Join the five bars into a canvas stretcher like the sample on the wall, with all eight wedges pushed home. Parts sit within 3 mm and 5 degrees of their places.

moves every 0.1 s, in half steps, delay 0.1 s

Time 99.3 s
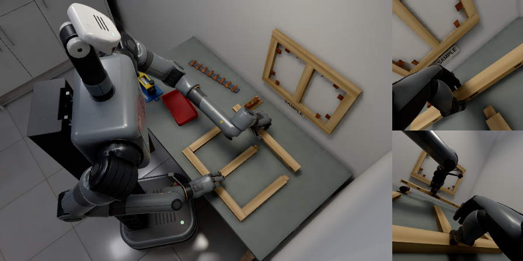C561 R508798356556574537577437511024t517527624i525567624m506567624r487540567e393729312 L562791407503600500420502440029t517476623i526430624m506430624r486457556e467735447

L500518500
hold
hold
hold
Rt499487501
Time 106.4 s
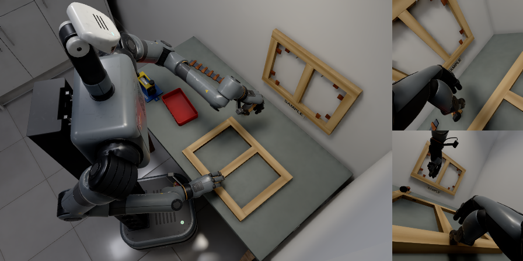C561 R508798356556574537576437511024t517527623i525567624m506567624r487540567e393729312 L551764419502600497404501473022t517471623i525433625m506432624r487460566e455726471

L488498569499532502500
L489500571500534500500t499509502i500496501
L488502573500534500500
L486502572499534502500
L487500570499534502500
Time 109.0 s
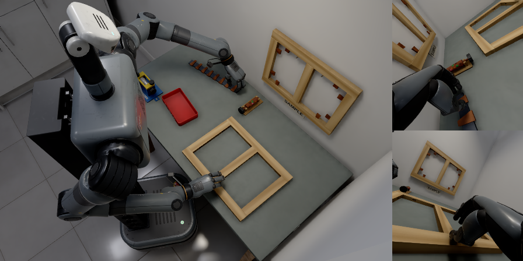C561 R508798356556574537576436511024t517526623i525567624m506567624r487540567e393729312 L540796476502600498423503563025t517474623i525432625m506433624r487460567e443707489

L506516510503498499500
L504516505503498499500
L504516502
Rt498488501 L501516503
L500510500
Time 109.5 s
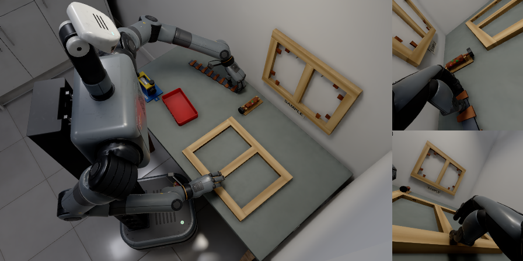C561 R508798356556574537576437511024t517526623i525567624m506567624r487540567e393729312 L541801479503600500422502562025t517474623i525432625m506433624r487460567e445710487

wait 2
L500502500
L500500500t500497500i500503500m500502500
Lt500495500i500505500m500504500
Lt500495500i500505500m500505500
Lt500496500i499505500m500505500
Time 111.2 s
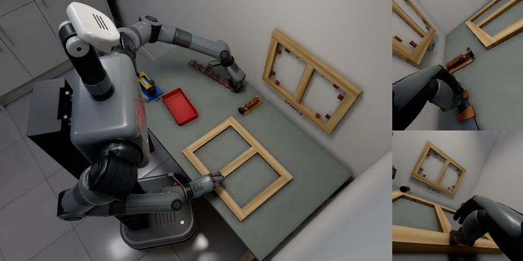C561 R508798356556574537576436511024t517526623i525567624m506567624r487540567e393729312 L541800479503600500422502562002t517462622i524444624m506443623r487460564e445710487

Lt500498499r500499498
Lt500497499i500503499m500502500r500499498
Rt499488502 Lt500495498i500503499m500502499r500499497
L500502500
Lr500499497
L500502500
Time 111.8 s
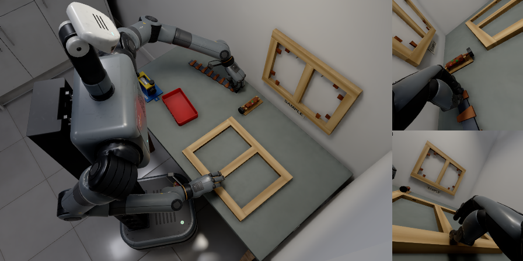C561 R508798356556574537576436511024t517527624i525567624m506567624r487540567e393729312 L541800479503600500422503562000t517461622i524446624m506444624r487459559e445710487

L500500500m500503499
L500498500r500499499
L503492499
L503470499
L502448496
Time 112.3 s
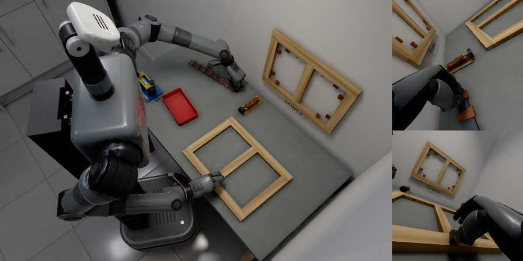C561 R508798356556574537576437511024t517527624i525567624m506567624r487540567e393729312 L541799478503600499422502562000t517461622i524446624m506444624r486457557e444710487

L498434478
L497432455500504500500
L493456428501506498500e490468515
Rt498487501 L491482407501508498500
L492496398501510498500
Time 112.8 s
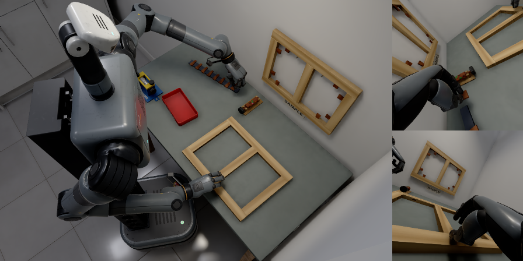C561 R508798356556574537576436511024t517527624i525567624m506567624r487540567e393729312 L539784466504600500424503565000t517461622i524446624m506444624r486457557e440700492

L493502396501510498500
L491502395499510497500
L491502395499508497500
L489502394501508498500
L491502395501510498500
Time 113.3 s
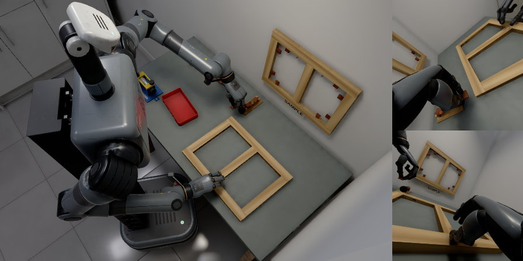C561 R508798356556574537576437511024t517527624i525567624m506567624r487540567e393729312 L536784437506600500430504571000t517461622i524446624m506444624r486457557e440705490

L491506399501510498500
L492514405501508498500
L491540420501508498500
L493560442
L496554466500502500500
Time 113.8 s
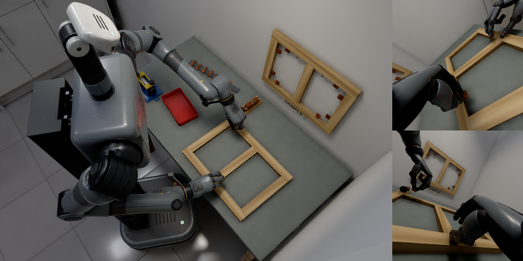C561 R508798356556574537576437511024t517527624i525567624m506567624r487540567e393729312 L533790412507600501436504577000t517461622i524446624m506444624r486457557e444719481

L499538486500502500500
Rt499487500 L501518498
hold
hold
L500500500
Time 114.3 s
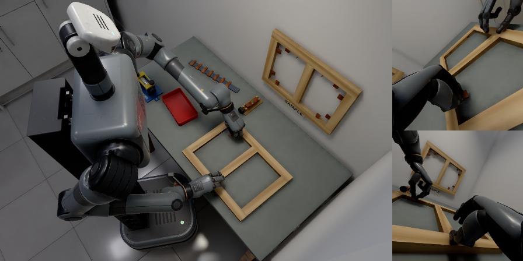C561 R508798356556574537576437511025t517526622i525567624m506567624r487540567e393729312 L533796409507600501437504577000t517461622i524446624m506444624r486457557e445724477

Rt499488502
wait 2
Rt498489502 L502514501498496499500
L503524504497492501500
L501518503
L502506501500498500500
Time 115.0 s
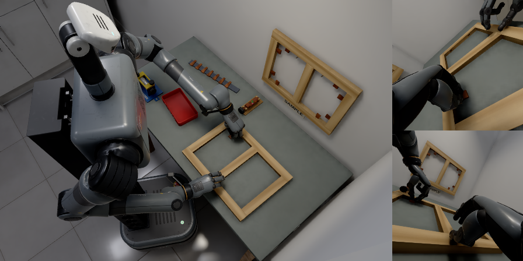C561 R508798356556574537576436511024t517526623i525567624m506567624r487540567e393729312 L533799409507600500434505575000t517461622i524446624m506444624r486457557e444725476

hold
Rt499489502
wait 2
L504500500
L508500502
L507502504
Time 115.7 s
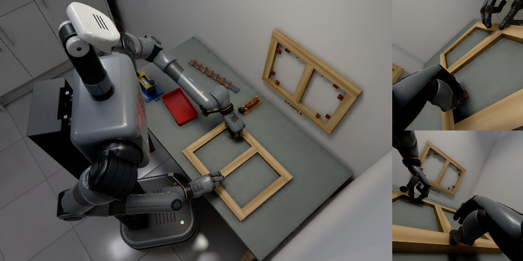C561 R508798356556574537576437511024t517527624i525567624m506567624r487540567e393729312 L534800409507600500434505575000t517461622i524446624m506444624r486457557e444726475

L505502503
L504502502
Rt498488501 L504502502
L505500503499500502500
L507498504497500505500
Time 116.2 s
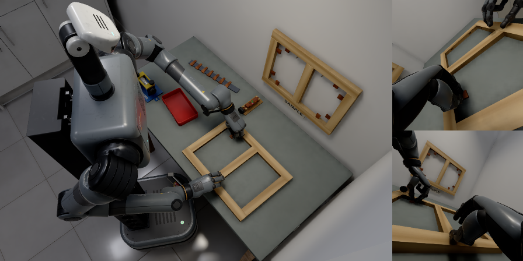C561 R508798356556574537576437511024t517527624i525567624m506567624r487540567e393729312 L535800410507600500434505575000t517461622i524446624m506444624r486457557e445726475

L506500506496500507500
Rt498487501 L506500506494500506500
L505498503
hold
hold
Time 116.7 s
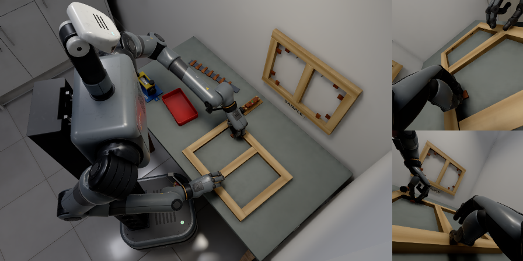C561 R508798356556574537576437511024t517526623i525567624m506567624r487540567e393729312 L536800411503600497434504575000t517461622i524446624m506444624r486457557e448724476

L501500498
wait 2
L504500502
Rt499488501 L505500503500502500500
L507500504
L507500504499502502500
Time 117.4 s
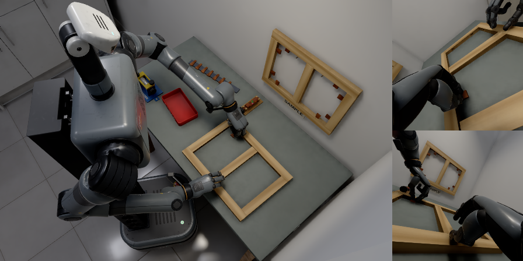C561 R508798356556574537576437511024t517526623i525567624m506567624r487540567e393729312 L537800411503600497434504575000t517461622i524446624m506444624r486457557e448723476

Lt501498500i500499500m500501499r500501502
Lt500504501i500495501m500497500r500501505
Lt500507502i501492501m500494501r500502509
Lt500508502r500502507
Lt500505501r500501505
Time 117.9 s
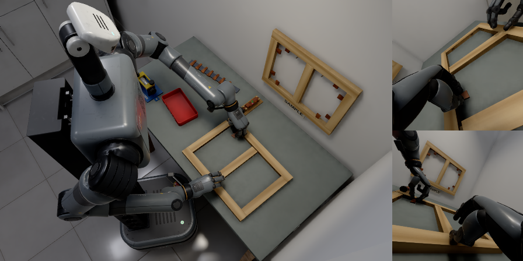C561 R508798356556574537576437511024t517526623i525567624m506567624r487540567e393729312 L537800412502600496435504576008t517465623i525440624m506440624r487459564e450723477

hold
Rt498488502
Lt500502500i500498500m500498500
Lt500503500i500497500m500496500
Lm500497500
Lt500502500
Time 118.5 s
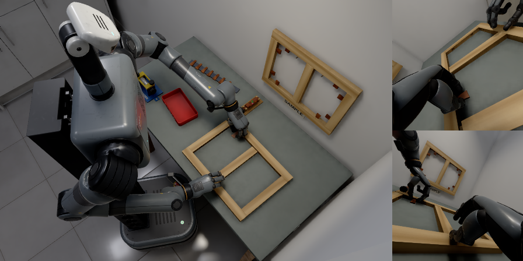C561 R508798356556574537576437511024t517527624i525567624m506567624r487540567e393729312 L537800412502600496435504576018t517470624i525436625m506436625r487460567e450723477

L502498501t500502500i500498500m500498500
L502486501t500503500i500497500m500496500
L503472499500498500500i500498500m500497500
L503472499500492500500t500507500i501493500m500493500
L502482501502484501500t500512500i501489500m500489500
L502492501503474499500t500516500i501485500m500485500
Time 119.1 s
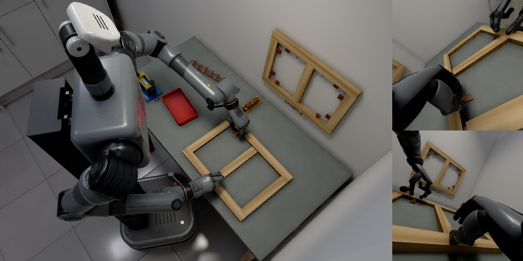C561 R508798356556574537576437511024t517527624i525567624m506567624r487540567e393729312 L537795412502600496433504574027t517475624i525432625m506431625r487460567e448722478

L503498499501468498500t500517500i502483500m500483500
L501502498501468498500t500517500i502483500m500484500
L503502499503468499500i501489500
L504502500501466498500
L504502500501466498500
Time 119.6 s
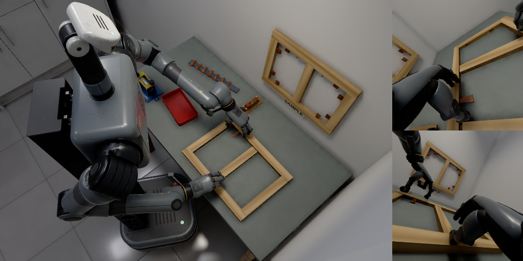C561 R508798356556574537576437511024t517527624i525567624m506567624r487540567e393729312 L538794412503600498415504552075t517499624i528407625m506407625r487460567e440730472

L503502499500466500500
Rt499487500 L503500499501466498500
L503500499501466498500
L503500499501468498500
L504500502501468498500
